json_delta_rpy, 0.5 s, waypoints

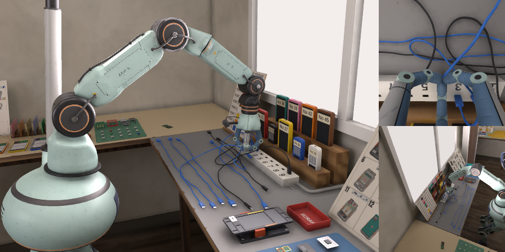R 560 -7 47, -8 0 -100, 58 82 -4, 1, tips 0 -7 134, 7 7 134, -7 4 130. Base. Camera -63 -1049 515, 34 89 -29, 93 -37 -4

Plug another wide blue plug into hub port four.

{"arm": {"position": {"x": 19.9, "y": -1.3, "z": 6.6}, "rotation": {"roll": -1.8, "pitch": -20.4, "yaw": 0.4}, "grip": 0.00, "thumb": {"thumb_x": 0.0, "thumb_y": 4.5, "thumb_z": -3.0}, "index": {"index_x": -5.0, "index_y": -6.0, "index_z": -4.5}, "middle": {"middle_x": 0.5, "middle_y": 0.0, "middle_z": 0.5}}, "base": {"forward": 0.0, "left": -0.1, "turn_left": 0.0}}
